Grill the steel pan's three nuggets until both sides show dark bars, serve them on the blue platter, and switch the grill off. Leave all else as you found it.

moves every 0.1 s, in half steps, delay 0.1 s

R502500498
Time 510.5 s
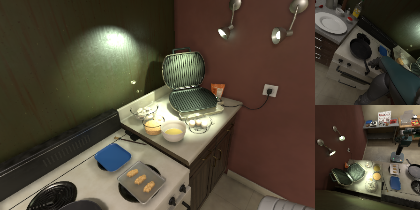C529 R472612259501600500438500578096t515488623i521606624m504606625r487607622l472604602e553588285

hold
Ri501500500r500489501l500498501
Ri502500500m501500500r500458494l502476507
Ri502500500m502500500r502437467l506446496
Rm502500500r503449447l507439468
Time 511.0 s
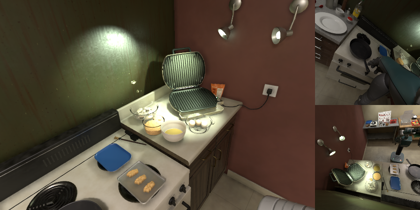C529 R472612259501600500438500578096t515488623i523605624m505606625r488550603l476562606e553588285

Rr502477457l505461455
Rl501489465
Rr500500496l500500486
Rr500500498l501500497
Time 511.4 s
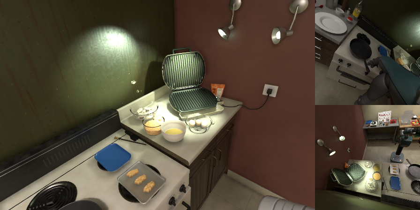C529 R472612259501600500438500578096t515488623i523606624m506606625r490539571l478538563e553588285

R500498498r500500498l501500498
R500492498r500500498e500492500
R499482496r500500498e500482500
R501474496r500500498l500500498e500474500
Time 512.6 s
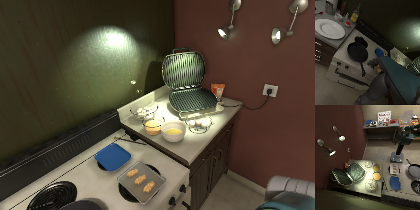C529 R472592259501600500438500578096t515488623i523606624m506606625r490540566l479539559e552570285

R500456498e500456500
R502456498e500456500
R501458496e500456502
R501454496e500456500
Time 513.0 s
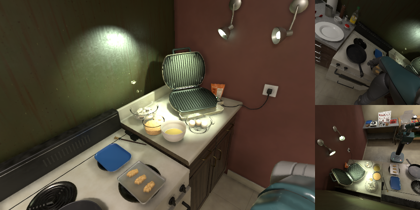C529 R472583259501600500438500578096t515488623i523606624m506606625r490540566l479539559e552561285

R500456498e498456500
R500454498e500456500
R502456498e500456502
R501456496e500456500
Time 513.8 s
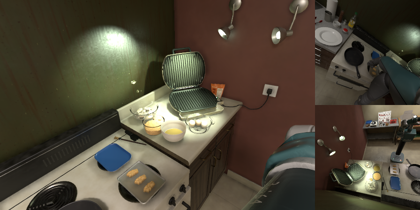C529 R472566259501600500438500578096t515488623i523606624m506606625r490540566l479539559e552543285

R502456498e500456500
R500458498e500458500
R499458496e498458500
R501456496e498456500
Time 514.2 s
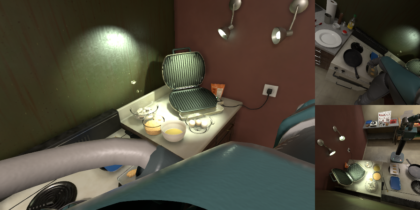C529 R472556259501600500438500578096t515488623i523606624m506606625r490540566l479539559e552535285

R501456496e500456502
R502456498e500456502
R502458498e500456502
R502454498e500456500
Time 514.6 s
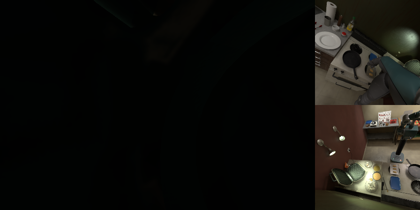C529 R472548259501600500438500578096t515488623i523606624m506606625r490540566l479539559e552526285

R501456496e500456500
R499456496e500456500
R499458496e498456500
R502460498e500456502
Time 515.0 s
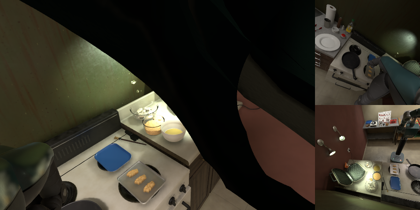C529 R472539259501600500438500578096t515488623i523606624m506606625r490540566l479539559e552517285

R502466498e501458506
R502474498e501466506
R502482498e500478502
hold
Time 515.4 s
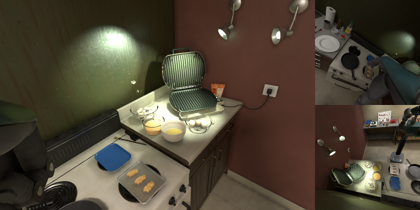C529 R472534259501600500438500578096t515488623i523606624m506606625r490540566l479539559e553510285

hold
hold
B500499501
B501496503
B501491506
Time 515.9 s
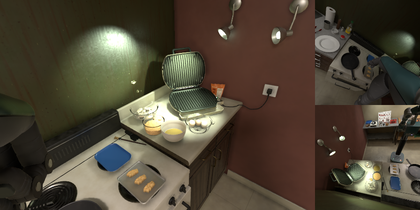C529 R472533259501600500438500578096t515488623i523606624m506606625r490540566l479539559e553510286

B502486509
B503481513
B505475517
B506470520
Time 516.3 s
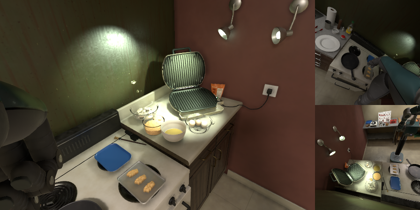C529 R475533261501600500436500577096t515488623i523606624m506606625r490540566l479539559e555510291

B506466523
B507462526
B508458529
B509454531
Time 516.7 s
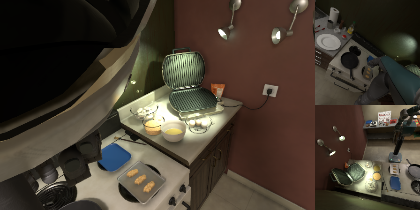C529 R483533267501600500430500571096t515488623i523606624m506606625r490540566l479539559e560510302

B509451534
B510448536
B511445538
B511442540
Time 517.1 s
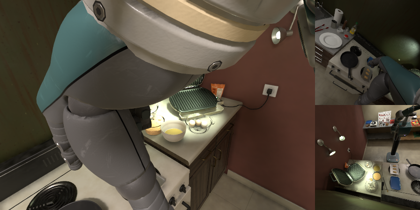C529 R492533276501600500423500564096t515488623i523606624m506606625r490540566l479539559e566510319

B512439542
B512437543
B513436544
B513436544
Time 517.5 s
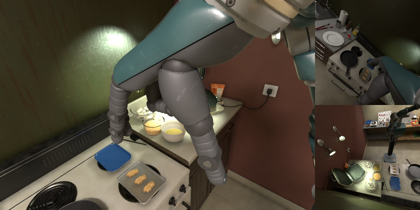C529 R502533288500600500416500554096t515488623i523606624m506606625r490540566l479539559e571510339

B513435545
R499500496 B513435545
B513435545
B513435545
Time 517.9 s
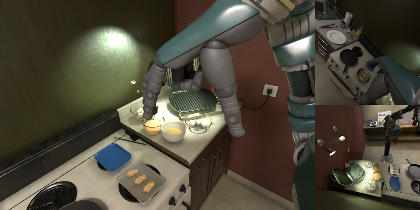C529 R510533300500600500411500545096t515488623i523606624m506606625r490540566l479539559e572510360

B513436544
B513437543
B512440541
B511442540
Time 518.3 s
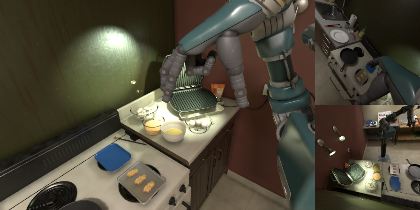C529 R517533314500600500406500533096t515488623i523606624m506606625r490540566l479539559e572510382

B511445539
B510447537
B509450534
B508454531
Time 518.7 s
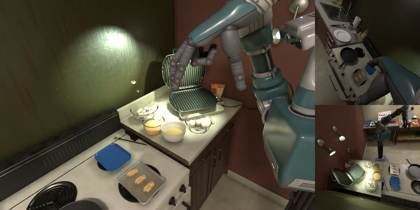C529 R522533327500600500403500523096t515488623i523606624m506606625r490540566l479539559e569510399

B508458529
B507462526
B506466523
B505471520
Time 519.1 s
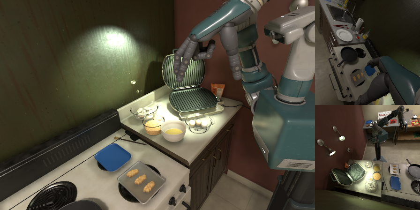C529 R525533337500600500401500515096t515488623i523606624m506606625r490540566l479539559e566510412

B505475517
B504480514
B502485510
B501491506
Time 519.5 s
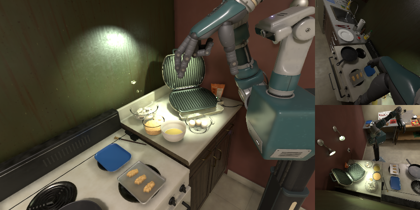C529 R526533343500600500401500510096t515488623i523606624m506606625r490540566l479539559e564510419

hold
hold
hold
hold
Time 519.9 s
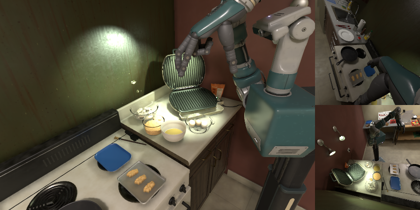C529 R526533343500600501401500510096t515488623i523606624m506606625r490540566l479539559e564510419

hold
hold
hold
hold
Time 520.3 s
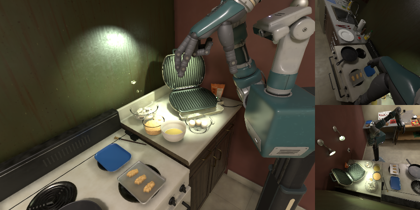C529 R526533344500600501401500510096t515488623i523606624m506606625r490540566l479539559e564510420

R497512503500506500500t500502501i500495501m500498500
R490530509500512500500t500507501i500489501m500492500
R477562517500516500500t500511501i501486501m500488500
R469586526500516500500t500513501i501488500m500488500
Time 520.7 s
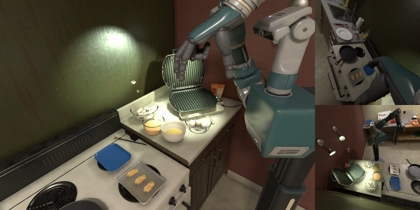C529 R524539345500600501401500517087t515495624i523594626m506599625r490540566l479539559e562510421

R464602531500516500500t500512500i500489500m500488500e471516533
R464606531500514500500t500512500i500489500m500488500e472516529
R466606530500512500500t500512500i500489500m500488500e471520525
R465606528500512500500t500511500i500496500m500489500e466524522
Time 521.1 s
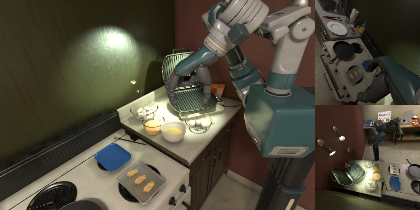C529 R515563353500600500404500527054t515512625i524579626m506582625r490540566l479539559e556514428

R464606529500512500500t500504500i500496500m500495500e465526518
R464606529500512500500t500503500m500496500e464526512
R464606529500512500500e463528510
R464606531500512502500t500511499i499494499m500493499r500500498l500500499e463530507
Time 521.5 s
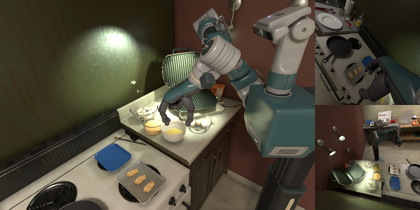C529 R508582358501600500406501534046t515516625i524577626m506577625r490540566l479539559e549519431

R464606531500510502500t500501500i500499500m500499500r500500499l501500500e462532503
R466606530500510500500t500499500i500501500m500501500r500500501l500500501e461536501
R464606529500512500500r500500501l500500501e458538497
R464606529500512500500e457542493
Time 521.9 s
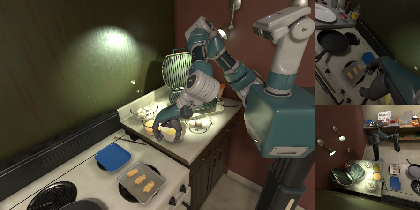C529 R501604365500600500409501541043t515517624i524576625m506576625r490540566l479539560e541526431

R464606529502512502500
R466608530502512502500
R465608528500510502500e443578509
R465606528500510500500e434604527
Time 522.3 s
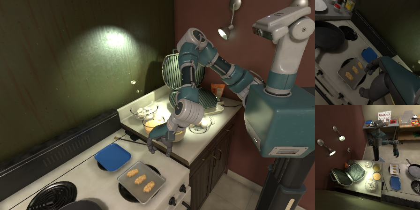C529 R493625371500600500412500548044t515517624i524576625m506576625r490540566l478539560e532537430

R464608531500510500500e438618533
R466608530500508500500e448622532
R467608528500508502500e458624530
R469608528500508502500e469622526
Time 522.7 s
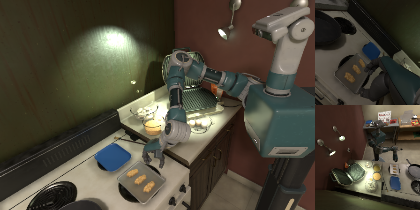C529 R485650378500600500416500554044t515517624i524576625m506576625r490540566l478539560e521561437

R469608526500506502500e480622527
R473602525500504502500e488608521
R478582519500504502500
R484560512
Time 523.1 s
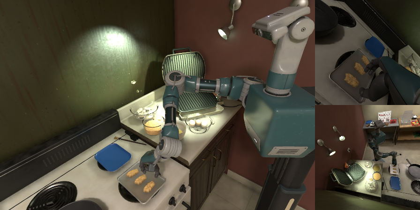C529 R480667382500600500417500556044t515517624i524576625m506576625r490540566l478539560e518582441

R493530504
R500510500500500500500
hold
hold
hold
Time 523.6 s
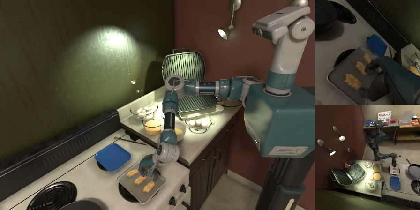C529 R479671383500600500418500557044t515517624i524576625m506576625r490540566l478539560e518585441

hold
hold
R503498495
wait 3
R499514486500502500500
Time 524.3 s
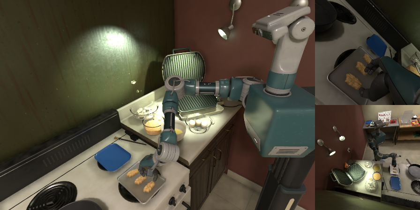C529 R479671383500600500418500557044t515517624i524576625m506576625r490540566l478539560e518585441

R495532477500504500500e495540479
R494546475e499560478
R496550481500502500500
R498544490500502502500
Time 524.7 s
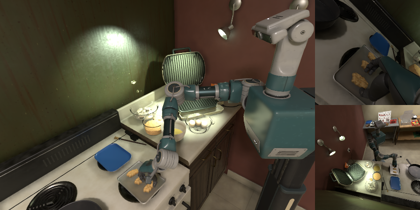C529 R478679379500600500419500558044t515517624i524576625m506576625r490540566l478539560e517594437

R503540495
R502520498
R502508498500500500500
hold
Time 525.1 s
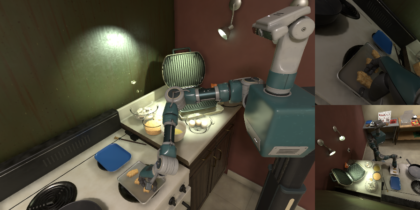C529 R478684378500600500419500559044t515517624i524576625m506576625r490540566l478539560e517597435

hold
Rt500504500i500497500m500498500
Rt500509500i500492500m500492500
Rt500513500i500488500m500488500
Rt500503500i500499500m501500500
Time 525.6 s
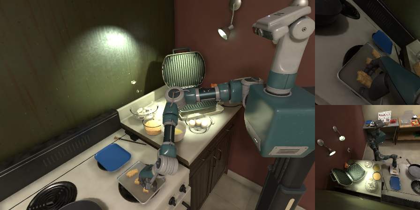C529 R478684378500600500419500559033t515521625i524569626m506569625r490540566l478539560e517597435

R502504502t500508498i500498499m500498499r500500499l501500499
Rt501513497i499495498m500495498r500500497l501500497
R502502502t501515497i499493499
R504494499r500500497l501500497
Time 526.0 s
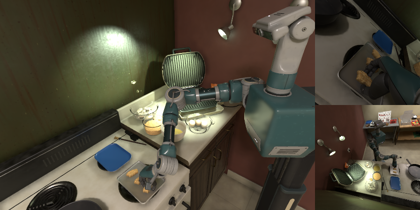C529 R478684378500600500419500559024t515528623i523567625m506566624r490540564l479539557e517597435

R504482499r500500497l501500498
R502462500m500496499r500500497l500500498
R502448498i500495499r500500497l500500498
R502446498r500500497l500500498e497464507
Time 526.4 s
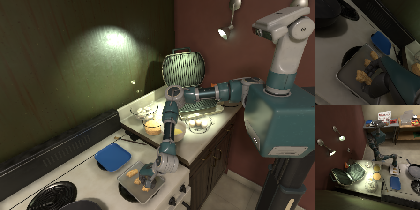C529 R478678378500600500419500559021t515530623i523566625m506566625r490540561l479539555e517594437

R503454497t501508498m500495499l500501498
R502472500r500501498l500501498
Rt501509498i499495499r500501498l500501498
hold
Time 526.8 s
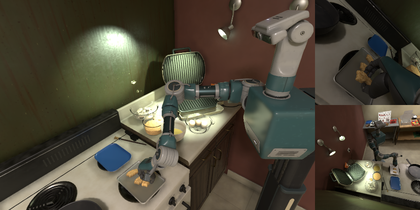C529 R478672378500600500419500559020t515530623i523565625m507565625r490540557l478541552e517590438

R502500498r500501499l500501499
hold
R504488501i500495499m500495499r499501499
R508468506500502500500r499501499
R511442520500506500500t500509498r500502499
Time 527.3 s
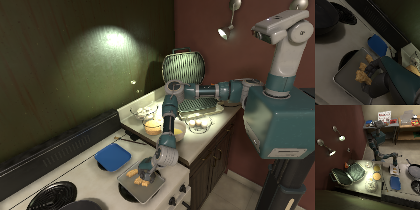C529 R478668379500600500420500559019t515530623i524565625m507564625r490542556l478542551e517588439

R516420533502508502500i499494499m499495498
R522408550502510502500t501510498e517442549
R529410563502510502500e524440560
R534420576502512502500m500495498r499500500e533448571
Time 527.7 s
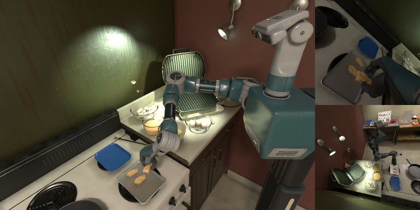C529 R482652389499600501423498564018t515531624i524564625m506564625r490543556l478542551e521578449

R538436586502512500500e540458577
R540454593502514500500t501509498e545470582
R541468599504514501500t501508498e550480585
R544484603504512501500m500496499e557492587
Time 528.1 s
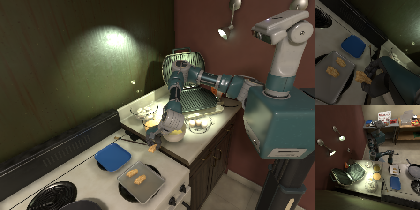C529 R489642408498600503430497571018t515531624i524564625m506564625r490543556l478542551e530571465

R544494605504512499500t500507498i500496499e566496590
R545498607502512500500t500506498e573502586
R545498607502512502500t500506499r500500501l500500501e581506584
R544498605502512502500t501506499i499497499m500497499l501500501e589508582
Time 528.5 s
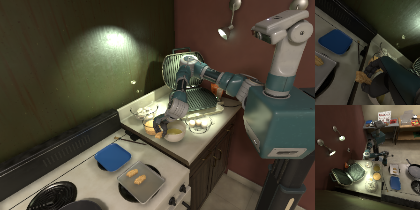C529 R499641433497600504436495577020t515529624i524564625m506564625r490543557l478542552e544571483

R544498605504512501500r500499502
R544498605504510501500l501499501
R544498605504510501500t501506498r500499502l500499502
R544500605502512502500t500505499
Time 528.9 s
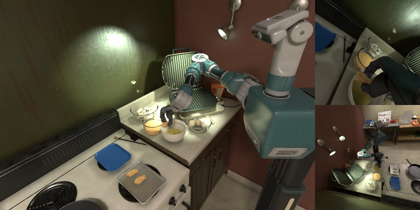C529 R508641455497600507442493581020t515529624i524564625m507564625r490541559l478541553e565575497

R544500605502512502500e619532547
R543498605502512502500t501508498i500496499e626536541
R543498605502512502500t501509498m500496499l501500499
R544498605502512502500r500501499
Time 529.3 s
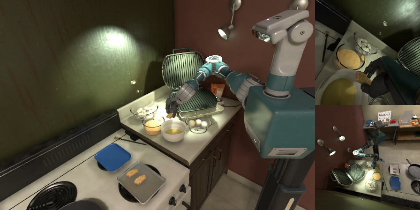C529 R515641474497600508449492585020t515529624i524564625m507564625r490541559l478540554e589582505

R544498605504512501500
R543498607504512501500
R543498607504512501500t501507499m499497499e605554490
R544498605503512503500t501506499i499497500
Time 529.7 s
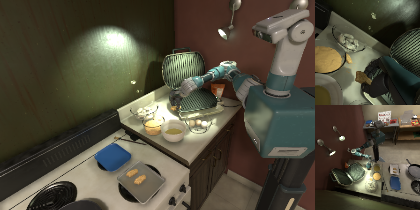C529 R524641496497599510456490589020t515529624i524564625m507564625r490542558l479540553e611592506

R544498605503512503500l500500501
R544498605502512502500t500505499r500499501
R544498605502512502500r500499502l500500502e561532478
R543498605504512501500t500504499i500497499m500498499r500499503e551528480
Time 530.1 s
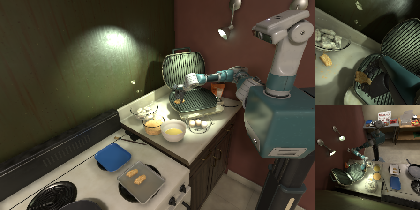C529 R532641518497599511464489592021t515528625i524564626m506564625r490541559l478540554e626600502

R543498607505512503500l501499502e541526480
R543498605505512503500i500498499r500500502l501499502e531518485
R541500599503514503500r500500502e522512489
R535502582504516501500t500504499l500500502e511504495
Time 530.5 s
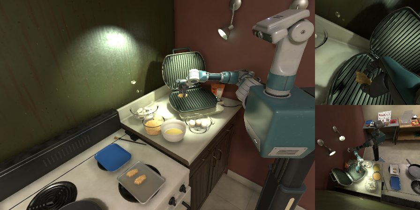C529 R541641539497599513472486595022t515528625i524564626m506564625r490541562l479539556e633604498

R523504554504516501500e502500500
R511502528504512501500t500505499
Rt501507498i499497499m500497499
Rt501508498i499496499m500496499r500500499l501500498
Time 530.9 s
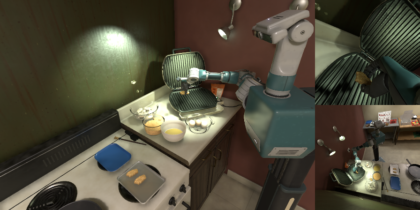C529 R544641548497599515480484597022t515527625i524564625m506564625r490541563l478540558e633604498

R501500496t501509498r500500498
Rt501511498i500495499m500495499r500500497l501500498
Rm500495498l500500498
Rr500500497l500500498
Rt501507498i499496499m500497498l500501498
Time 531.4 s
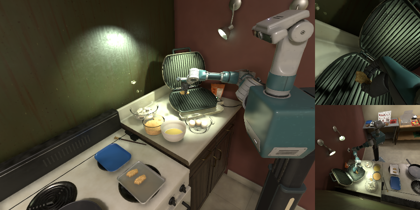C529 R544642547497599516480484597018t515530625i524563626m506563625r490541559l479540554e633604498

R499510494t500505499i499497499m500498499r500501499
R498530490t500504499r500501501l500501500
R497546488502500500500i500498499r500500502l500500502
R497556488502500498500t500504499m500498500r500499502
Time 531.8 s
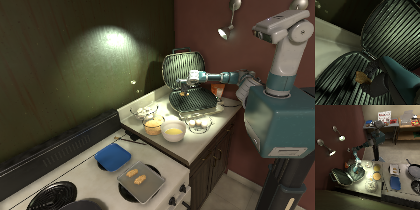C529 R544647546497599516480484597020t515528625i524564625m506564625r490542560l478541554e633603498

R498550492i500498500r500499502l501499502e494504501
R500540498r500500502l501499502e496504501
R500524500r500500502
hold
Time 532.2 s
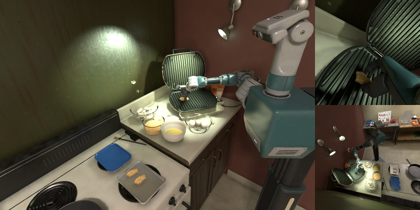C529 R543655546498599516480484597022t515528625i524564626m506564626r490541563l479539557e632604499

Rt500504499r500500501l500500501
hold
Rr500500501
Ri499498499m500498499
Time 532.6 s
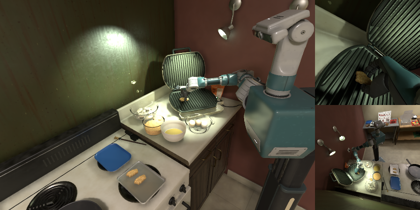C529 R543656546498599516479484597022t514527625i524564626m506564626r490541564l479539558e632603499

Rt501500500i499502500m500502500r500500501l500500501
Rt501494500i500508500m500508500r500500502
Rt500491500i500511500m500511500l500500502
Rt500491499m500510499
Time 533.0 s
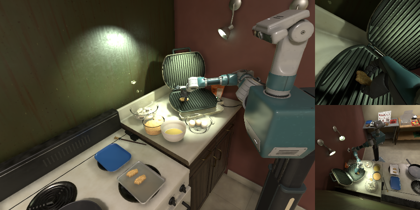C529 R543656546498599516480484597034t515523625i524572626m506572626r490541565l479539559e632603499

Rt500492499m500505499
hold
Rt500499500
Rt500501500
